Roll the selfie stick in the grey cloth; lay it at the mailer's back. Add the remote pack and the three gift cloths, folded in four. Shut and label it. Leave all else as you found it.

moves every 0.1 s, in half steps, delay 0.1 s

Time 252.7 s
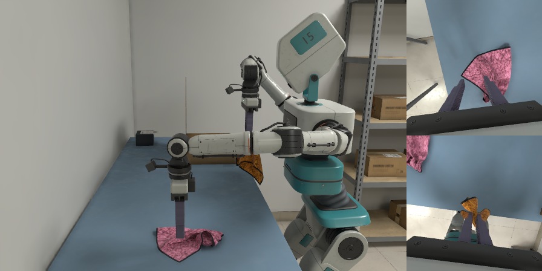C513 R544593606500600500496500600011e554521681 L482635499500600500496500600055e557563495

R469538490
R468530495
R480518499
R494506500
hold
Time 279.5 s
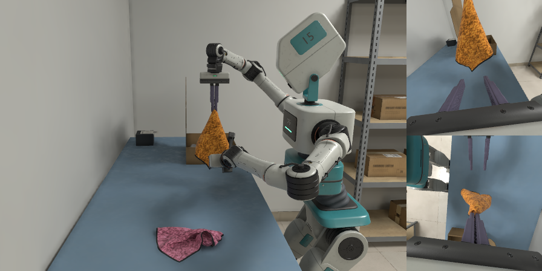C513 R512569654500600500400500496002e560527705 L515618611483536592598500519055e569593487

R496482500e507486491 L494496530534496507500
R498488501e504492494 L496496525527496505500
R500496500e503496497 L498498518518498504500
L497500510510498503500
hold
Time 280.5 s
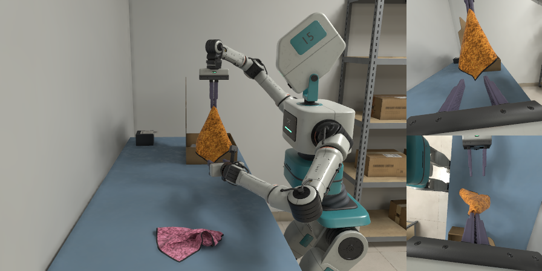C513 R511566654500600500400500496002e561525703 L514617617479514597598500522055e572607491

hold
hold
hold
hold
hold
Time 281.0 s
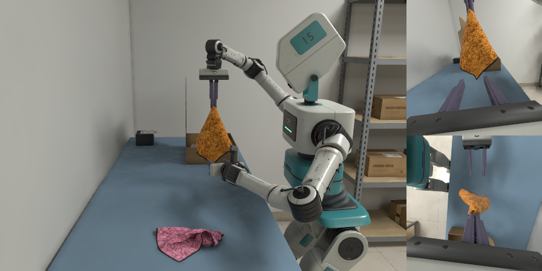C513 R511566654500600500400500496002e561525703 L514618617479514597598500522055e572607490

hold
hold
hold
hold
hold
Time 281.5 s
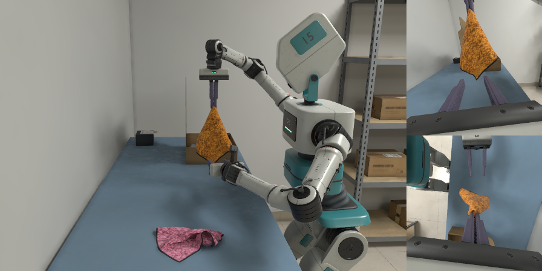C513 R511566654500600500400500496002e561525703 L514617617479514597598500522055e572607490

hold
hold
hold
hold
hold
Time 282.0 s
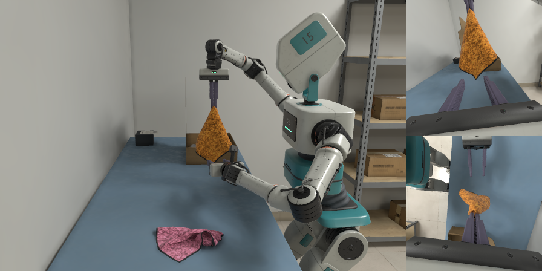C513 R511566654500600500400500496002e561525703 L514618617479514597598500522055e572607490

hold
hold
hold
hold
hold
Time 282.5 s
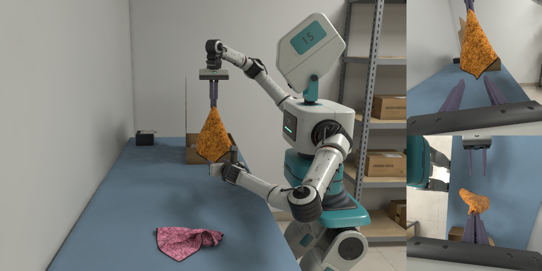C513 R511566654500600500400500496002e561525703 L514618617479514597598500522055e572607490

hold
hold
hold
hold
hold
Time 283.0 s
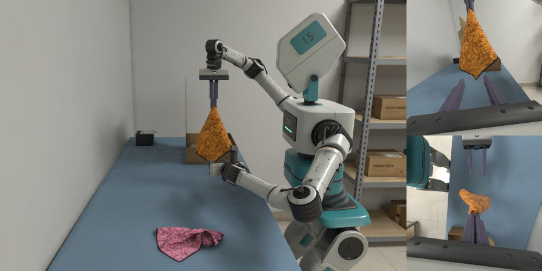C513 R511566654500600500400500496002e561525703 L514618617479514597598500522055e572607490

hold
hold
hold
hold
hold
hold
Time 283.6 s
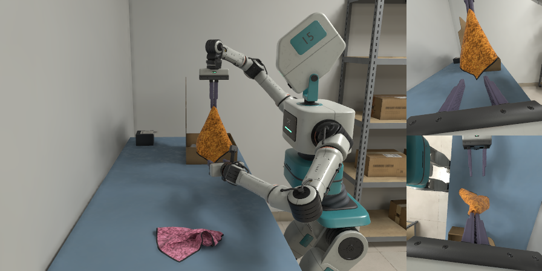C513 R511566654500600500400500496002e561525703 L514618617479514597598500522055e572607490

hold
R500500500500506500500
R500500500500516500500
R499500498500526500500
R499500496500532500500
R499500498500534500500
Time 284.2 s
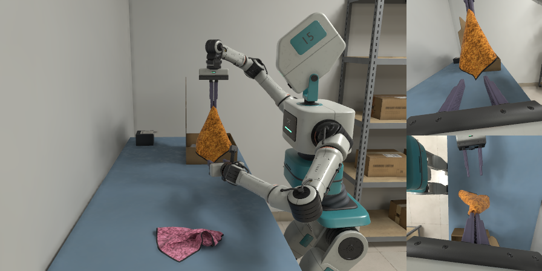C513 R511566653500600500401500511002e561524703 L514617617479514597598500522055e572607490

R499500498498536501500
R499498498498536501500
R499498498500536500500
R499500496500536500500
R499500496500536500500e508488493
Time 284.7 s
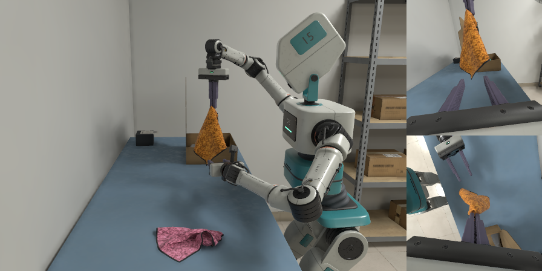C513 R511566653500600500410500544002e562522702 L514617617479514597598500522055e572607490

R499500498500536500500
R499500498500536500500
R499500498500536500500
R499500498500536500500
R499500498500536500500
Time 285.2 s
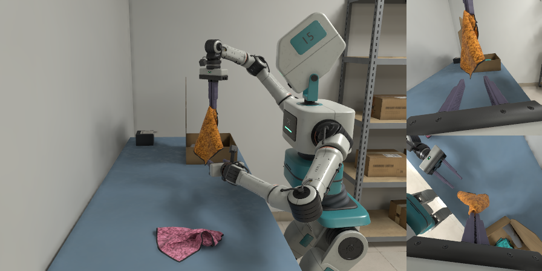C513 R510566652500600500431500573002e564520700 L514618617479514597598500522055e572607491

R499500498500536500500
R499500496500534500500
R499500496500534500500e508488488
R497500499500536500500
R499498498500536500500
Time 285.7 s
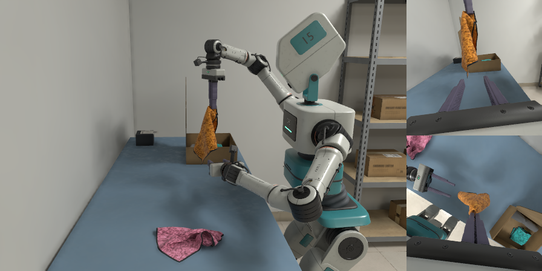C513 R510566651500600500460500592002e566518698 L514618617479514597598500522055e572607491

R499500498500536500500
R497500499500536500500
R499500496500536500500
R499500496500536500500
R499500498500536500500
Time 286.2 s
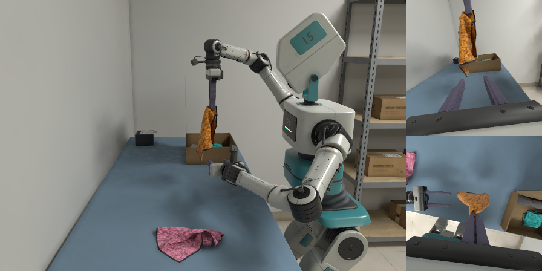C513 R510566651500600500494500600002e567516696 L514617617479514597598500522055e572607490

R499500498500536500500
R499500498500536500500
R499500498500534500500
R499500498501534502500e497500499
R499500498500536500500
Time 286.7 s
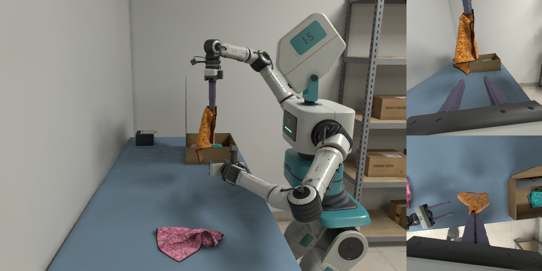C513 R509566650500600500528500596002e568515695 L514617617479514597598500522055e572607490

R499500498500536500500
R499500496500536500500
R499500498500536500500e497500497
R499498498500536500500e492504501
R499500498500536500500
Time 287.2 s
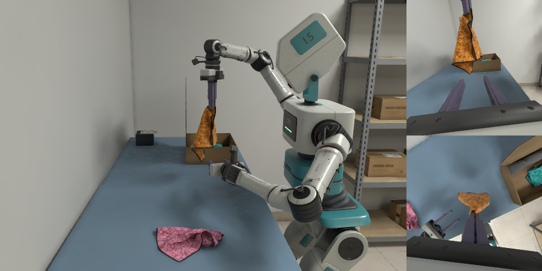C513 R509566650500600500559500580002e567515695 L514617617479514597598500522055e572607490

R499500498500536500500
R499500498500536500500
R499500498500536500500e499500496
R499500496500534500500e494506500
R499500498500534500500
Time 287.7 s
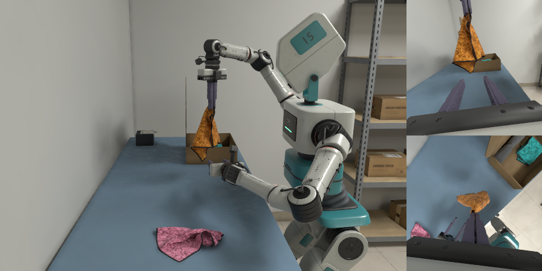C513 R509566649500600500583500555002e567515694 L514618617479514597598500522055e572607490

R499500498500528500500
R499500498500520500500
hold
hold
R500500500500500500500
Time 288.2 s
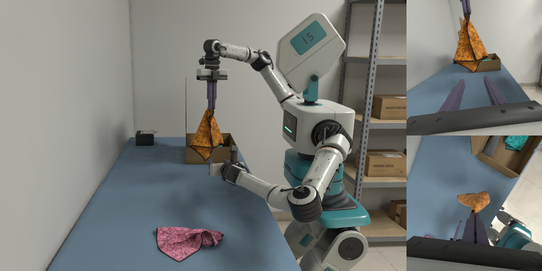C513 R509566649500600500592500538002e568514693 L514617617479514597598500522055e572607490

hold
hold
hold
hold
hold
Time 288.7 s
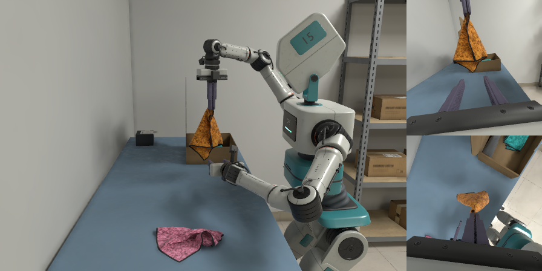C513 R509566649500600500592500538002e568514693 L514618617479514597598500522055e572607490

hold
hold
hold
hold
hold
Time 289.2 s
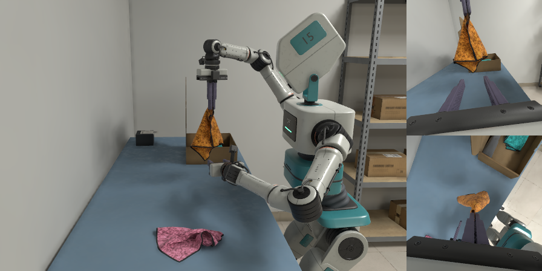C513 R509566649500600500592500538002e568514693 L514618617479514597598500522055e572607490

hold
hold
hold
hold
hold
